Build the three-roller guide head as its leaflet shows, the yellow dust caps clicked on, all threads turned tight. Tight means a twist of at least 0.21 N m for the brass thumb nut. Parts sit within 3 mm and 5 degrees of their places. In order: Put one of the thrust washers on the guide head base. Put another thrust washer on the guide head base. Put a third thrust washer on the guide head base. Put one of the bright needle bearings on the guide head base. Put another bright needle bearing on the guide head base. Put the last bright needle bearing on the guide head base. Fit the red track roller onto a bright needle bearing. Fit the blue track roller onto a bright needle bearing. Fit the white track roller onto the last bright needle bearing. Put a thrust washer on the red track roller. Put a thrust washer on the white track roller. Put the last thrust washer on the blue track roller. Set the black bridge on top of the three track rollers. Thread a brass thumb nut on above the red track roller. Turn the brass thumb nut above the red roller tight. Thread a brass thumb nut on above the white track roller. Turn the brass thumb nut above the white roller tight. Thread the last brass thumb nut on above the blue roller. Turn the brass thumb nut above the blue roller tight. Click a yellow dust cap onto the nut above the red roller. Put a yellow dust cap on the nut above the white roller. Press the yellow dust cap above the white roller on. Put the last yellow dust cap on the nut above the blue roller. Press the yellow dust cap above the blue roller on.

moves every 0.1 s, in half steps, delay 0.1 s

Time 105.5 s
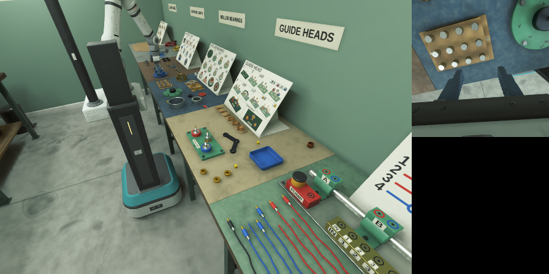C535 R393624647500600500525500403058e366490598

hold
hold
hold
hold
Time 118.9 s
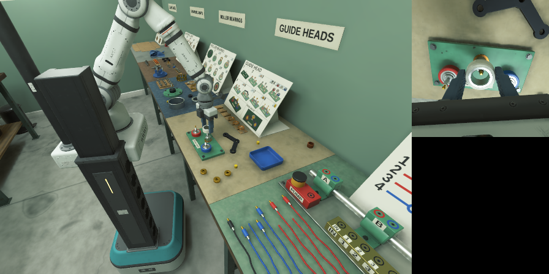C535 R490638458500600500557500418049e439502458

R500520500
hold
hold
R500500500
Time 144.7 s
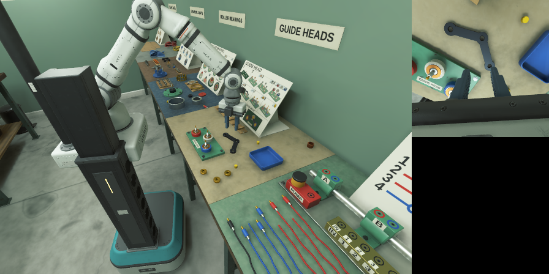C535 R522631449499600500590500456034e452514454

R510576503501476497500
R501564502501484497500
R500548500500494500500
R498526501500498500500
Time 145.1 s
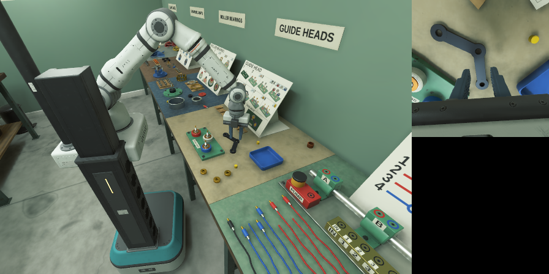C535 R524646449500600500595500469034e458522454

R500508500
hold
hold
R498512501
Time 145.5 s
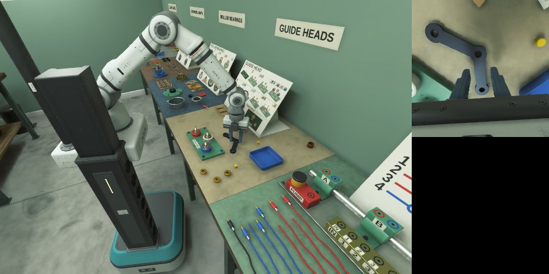C535 R524648449500600500595500469034e459522453

R498524501
R498528501
R500522500
R500514500
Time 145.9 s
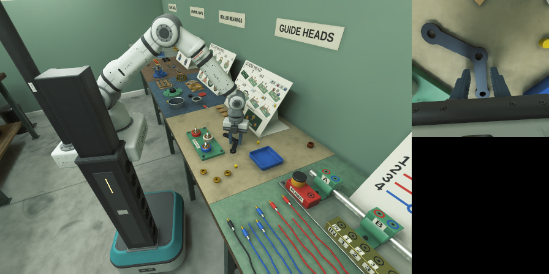C535 R524652449500600500595500469034e461525453

hold
hold
R498498501500500500476
hold
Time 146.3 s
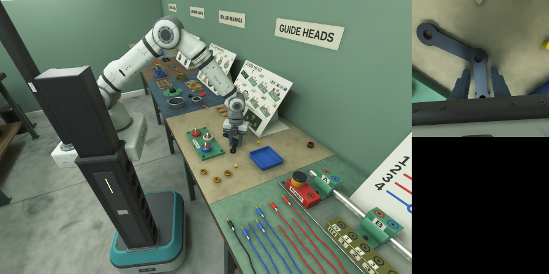C535 R524654449500600500595500469034e461526453

hold
hold
hold
hold
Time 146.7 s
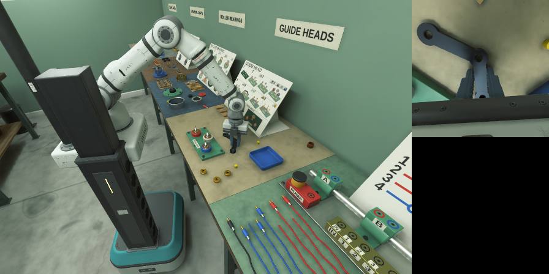C535 R524653449500600500595500469021e461526453

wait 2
R500478500
R500454500
R500430500500496500500
R500416500500494500500
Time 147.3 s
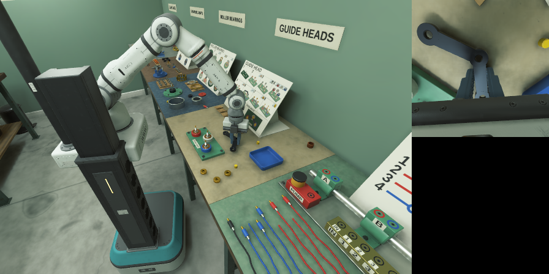C535 R523647449500600500595499469021e457521454

R498410501500492500500
R489414500500490500500
R468422500500488500500
R445434500501488502500
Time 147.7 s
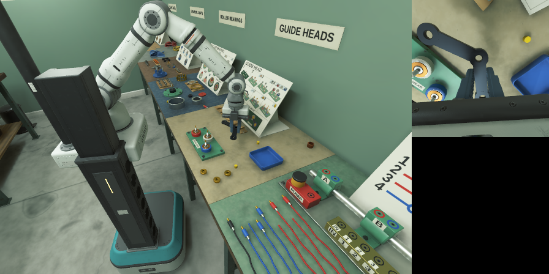C535 R522629449501600500597499476021e448510454

R424458501501488502500
R410482502501488502500
R409508500500488500500
R418524501500490500500
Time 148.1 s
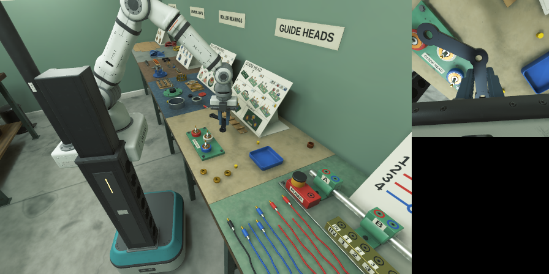C535 R505622450501600500599499485021e435500454

R448534501501492502500
R477534500
R494524500501498502500
hold
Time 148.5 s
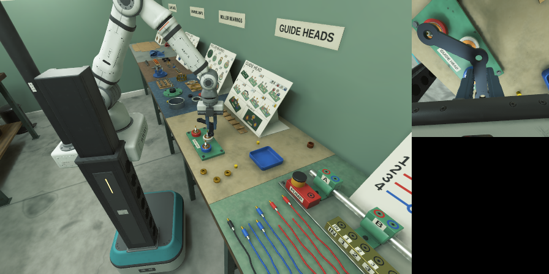C535 R496629449500600500599500490021e435500454

hold
hold
R485508501
R472516504
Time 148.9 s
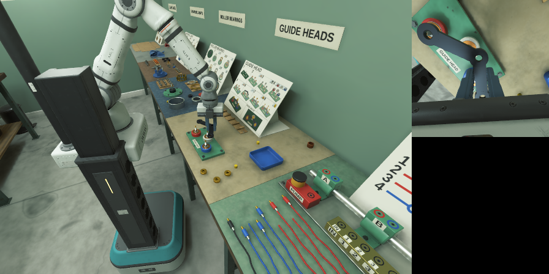C535 R496630450500600500600500490021e435500454

R470522504
R478522503
R488524502
R496524499
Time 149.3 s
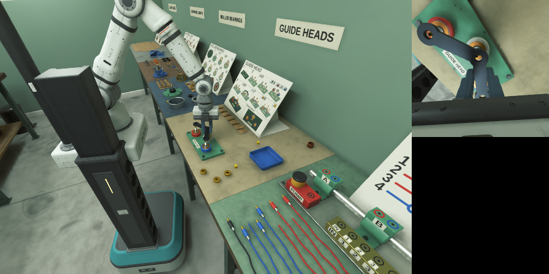C535 R490635450500600500600500490021e436501454

R498524501
R500524500
R500526500
R500524500
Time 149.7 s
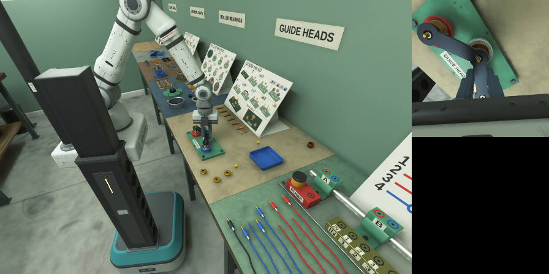C535 R490641450500600500600500490021e441504454

R500514500
hold
hold
hold
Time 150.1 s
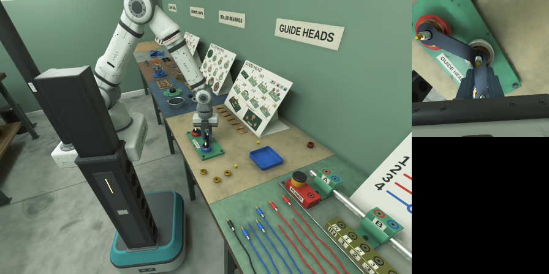C535 R490644450500600500600500490021e442505454

R500500500500500500510
hold
hold
hold
R500486500
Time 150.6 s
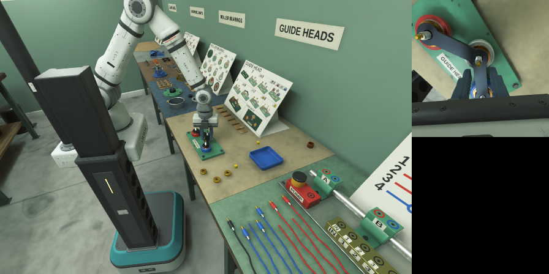C535 R490644450500600500600500490031e442505454

R500460500
R499434496500502500509
R499418490500504500500
R497424467500506500500
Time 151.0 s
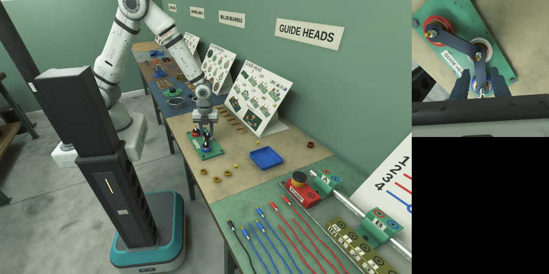C535 R490634450500600500599500489040e433498454

R495448432500508500500
R492474403500510500500
R490490391501510502500
R489500389500508500500
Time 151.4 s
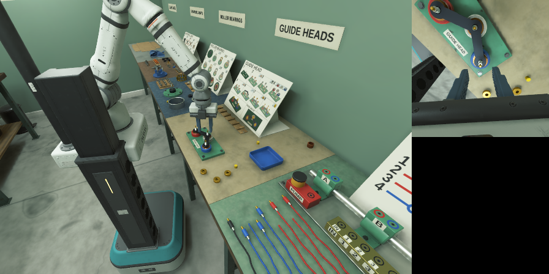C535 R488624434501600500599500483040e427496446

R491506389500508500500
R492522397498508501500
R493544413498508501500
R495564443498508501500
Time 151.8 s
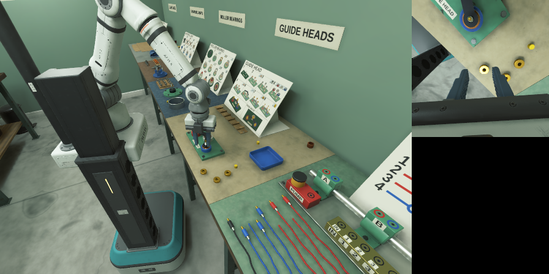C535 R486627411500600500597500477040e430500435

R498578471500508500500
R499576490500506500500
R499562498
R498540501
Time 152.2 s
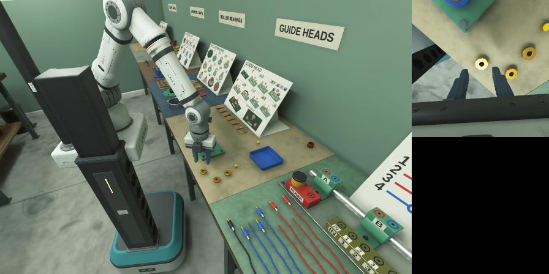C535 R486642405500600501596500472040e439508428

R499518503
hold
hold
hold
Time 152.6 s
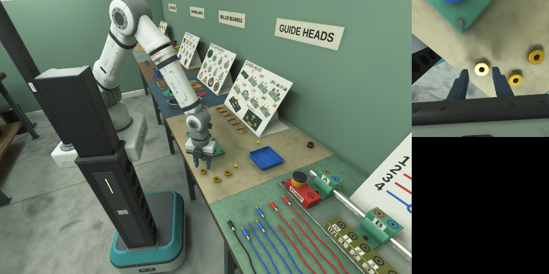C535 R486646405500600500596500472040e440509428

hold
R501514497
R504528492
R504534494
R501528497
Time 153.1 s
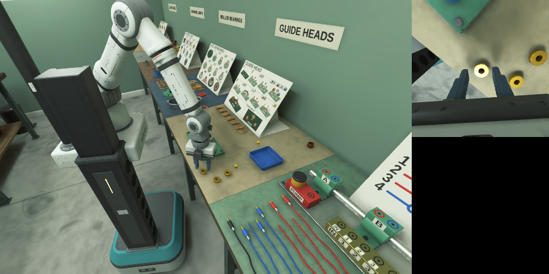C535 R486650404500600500596500472040e443513426

R498516501
R500506500
hold
R501500502500500500477
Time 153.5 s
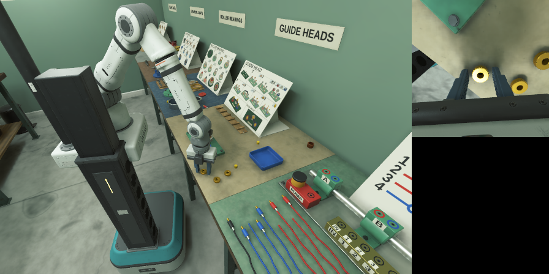C535 R486653404500600500596500472040e444514425

hold
hold
hold
hold
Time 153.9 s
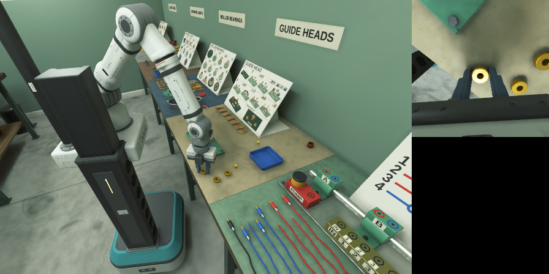C535 R486653404500600500596500472027e444514425

hold
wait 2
R500474500
R500448500
R500426500500490500500
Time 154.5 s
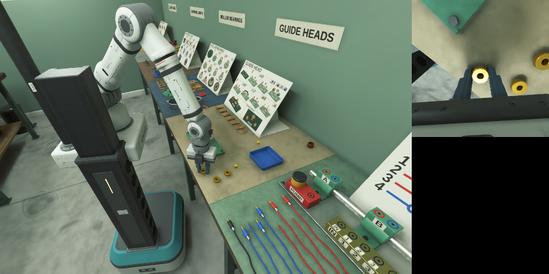C535 R486650404500600500596500472027e441511427

R498416501500478500500
R498412511500472500500
R495416527500470500500
R489434555500468500500
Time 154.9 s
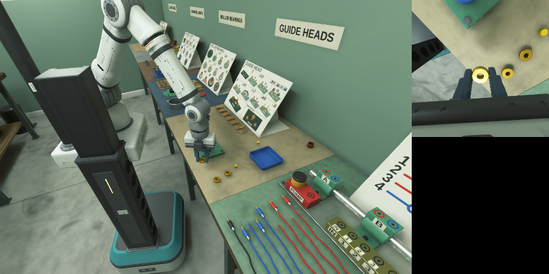C535 R486632406500600500599500488027e431500433

R483454580500466500500
R480476596500466500500
R479490603501466502500
R479500605501464502500
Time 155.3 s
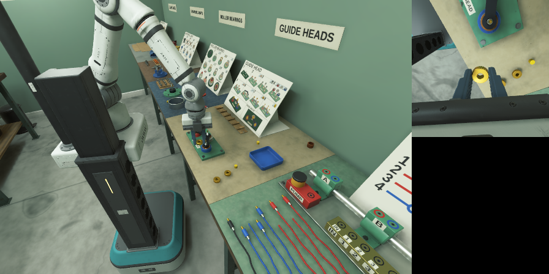C535 R482624423501600500599500513027e424494444

R479500605500464500500
R477500605502464499500
R479500605502464499500
R479502603500466500500
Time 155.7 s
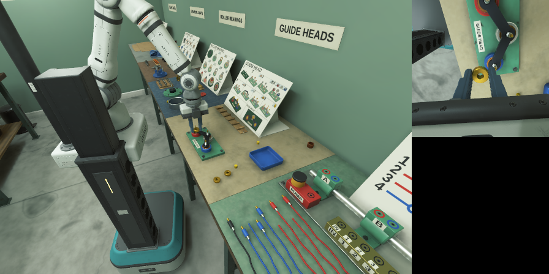C535 R477624446500600500592500539027e420491454

R481504602501466502500
R480516596503466501500
R485530584502468499500
R491540552502478499500
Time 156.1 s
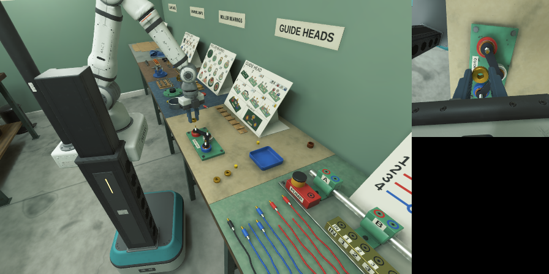C535 R473626467500600499579500561027e420491463

R495540523503488501500
R499524504
R500508500500498500500
hold
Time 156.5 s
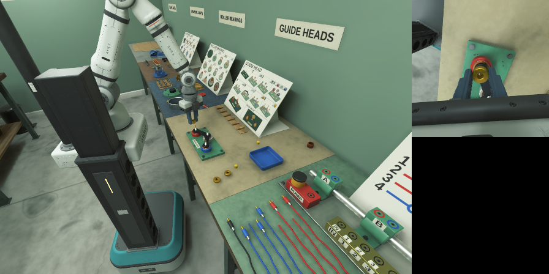C535 R472633472500600500574500567027e425494465

hold
R511506488
R516512480
R514518485
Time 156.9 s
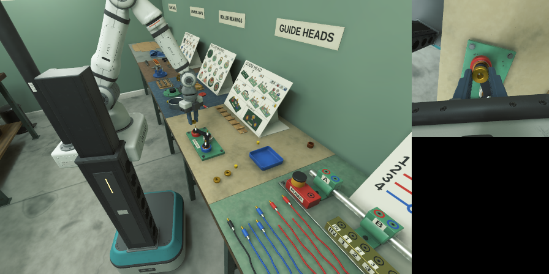C535 R473634470500600500574500568027e427495464

R507522495
R500526500
R500524500500508500500
R500514500500544500500
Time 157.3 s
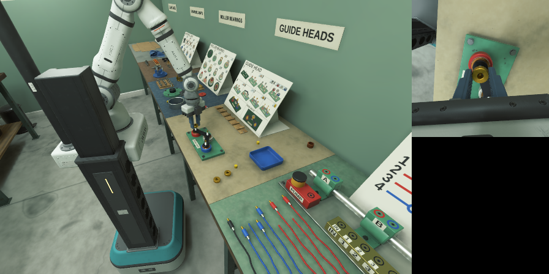C535 R475639469500600500574500567027e432498464

R500504500499582498500
R500498500499602498500
R500498500500606500500
R500498500500606500500
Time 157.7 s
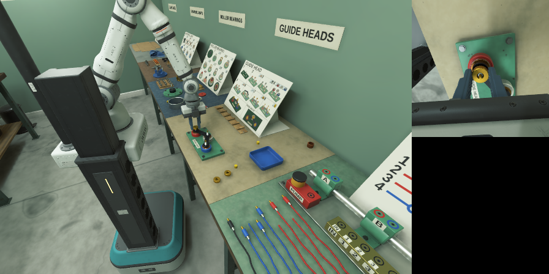C535 R475640469500600500599500514027e433498465

R500498500500606500500
R500498500499606498500
R500498500499606498500
R500498500500606500500
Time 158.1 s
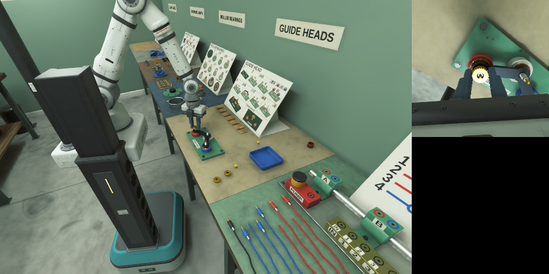C535 R475640469500600500580500440027e433498465

R500498500500606500500
R500498500499606498500
R500498500499606498500
R500498500500606500500
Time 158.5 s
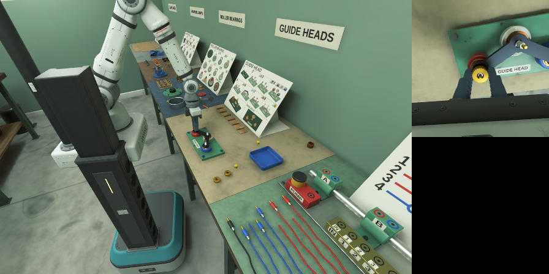C535 R475640469500600500514500401027e433498465

R500498500500604500500
R500500500500604500500
R500500500499606498500
R500500500499606498500
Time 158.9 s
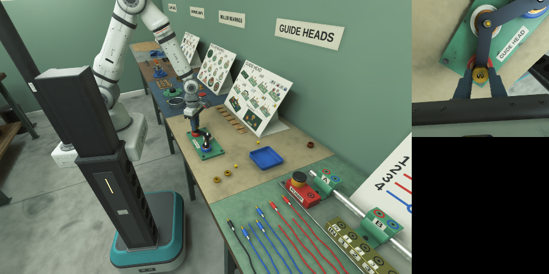C535 R475640469500600500441500420027e433498465

R500500500502606499500
R500500500502606499500
R500500500500606500500
R500500500499606498500
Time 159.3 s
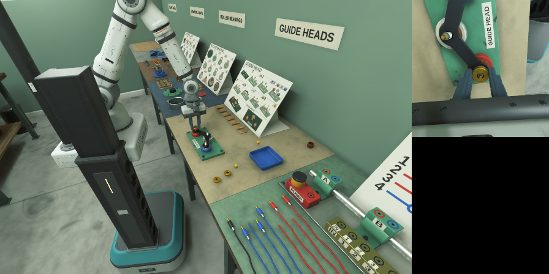C535 R475640469500600500401500485027e433498464

R500500500499606498500
R500500500500606500500
R500500500499606498500
R500500500499606498500
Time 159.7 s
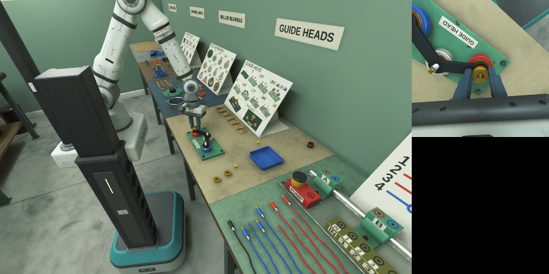C535 R475640469500600500420500559027e433498464

R500500500500598500500
R500498500500562500500
R500498500500524500500
hold
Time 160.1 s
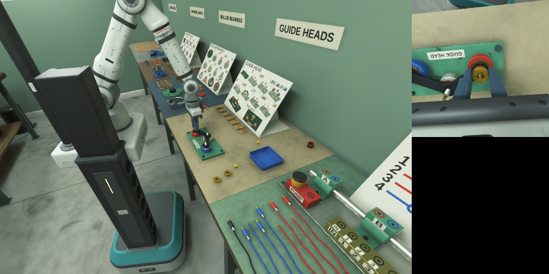C535 R475640469500600500464500593027e433498464

hold
R500500500500500500510
R500500500500500500506
hold
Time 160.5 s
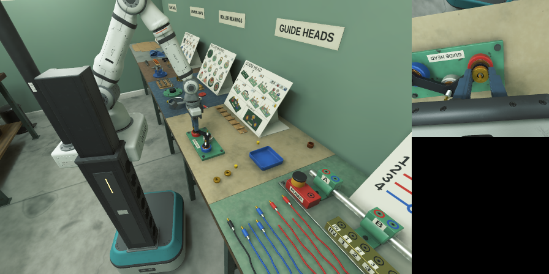C535 R475640469500600500465500594034e433498464

hold
R500498500500492500500
R500498500500454500500
R500500500500412500500
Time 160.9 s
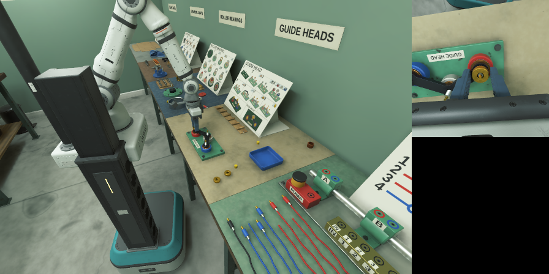C535 R475640469500600500459500591033e433498464

R500500500500392500500
R500500500500388500500
R500500500500388500500
R500500500500386500500
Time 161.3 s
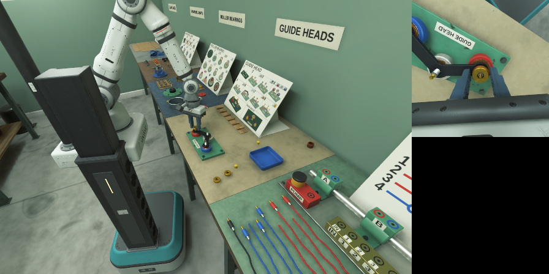C535 R475640469500600500406500535033e433498464

R500500500500386500500
R500500500500388500500
R500500500500388500500
R500500500498388501500
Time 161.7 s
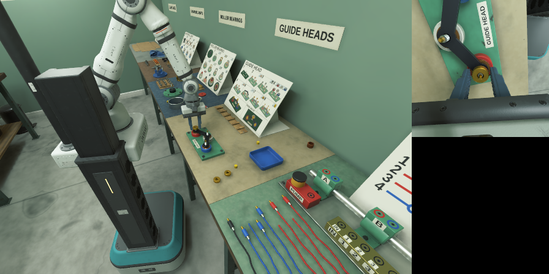C535 R475640469501600500411501454033e433498464

R500500500498388501500
R500498500501386502500
R500498500501386502500
R500500500500388500500
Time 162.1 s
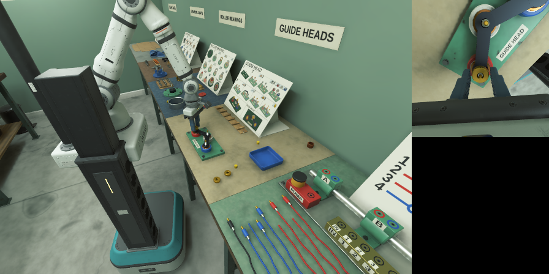C535 R475640469500600500474500403033e433498464

R498500501500388500500
R500500500500388500500
R500500500500388500500
R500500500500388500500
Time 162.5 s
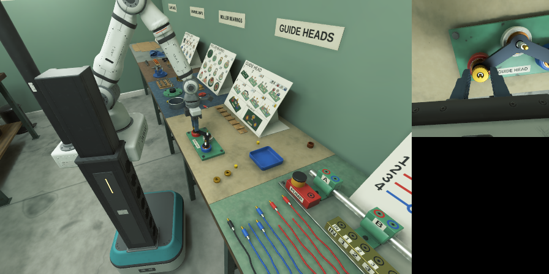C535 R475640469500600500554500416033e433498464

R500500500500386500500
R500500500500386500500
R500500500500388500500
R500500500500388500500
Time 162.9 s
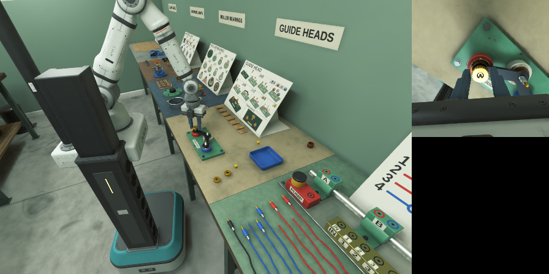C535 R475640469500600500599500484033e433498464

R500500500500388500500
R500500500500388500500
R500498500500386500500
R500498500500386500500
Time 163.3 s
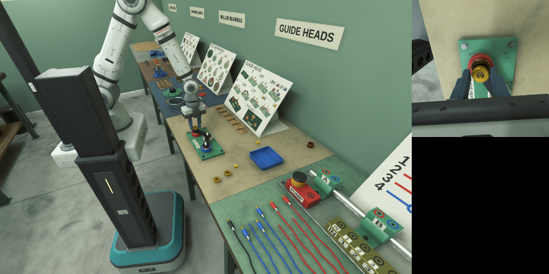C535 R475640469500600500579500562033e433498464

R500500500500388500500
R500500500500396500500
R500500500500434500500
R500500500500476500500
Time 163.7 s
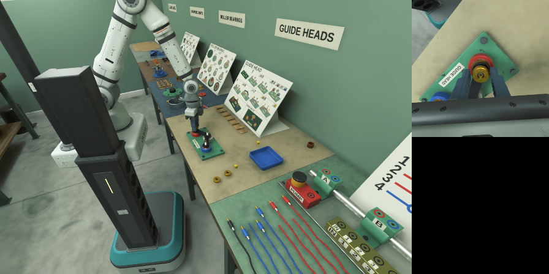C535 R475640469500600500513500599033e433498464

R500500500500496500500
R500500500500500500484
hold
hold
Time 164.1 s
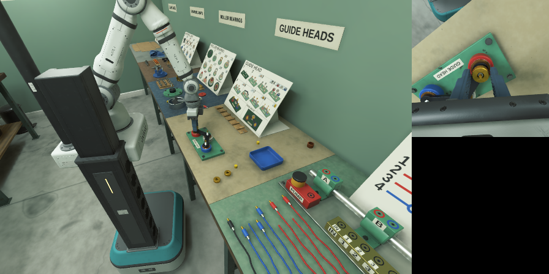C535 R475640469500600500508500600029e433498464

hold
hold
hold
R499500498500546500500
R499500498500592500500
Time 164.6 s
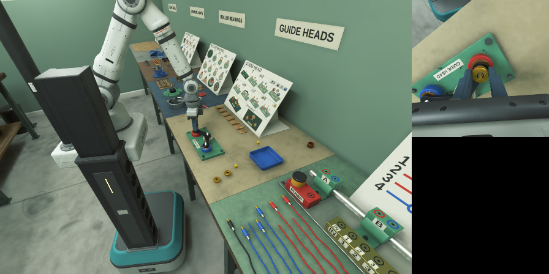C535 R475640469500600500512500599027e433498464

R499500498500612500500
R499500498499614498500
R499500498499614498500
R500500500500614500500
